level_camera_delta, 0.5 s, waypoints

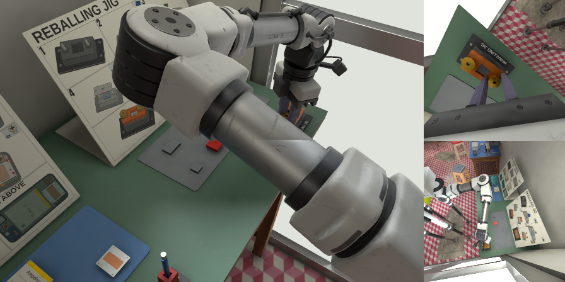R 191 497 562, 0 100 0, 32 0 -95, 30. Base. Camera 546, 2 72 69, 100 -3 0

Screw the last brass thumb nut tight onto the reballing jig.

R500499500500596500488
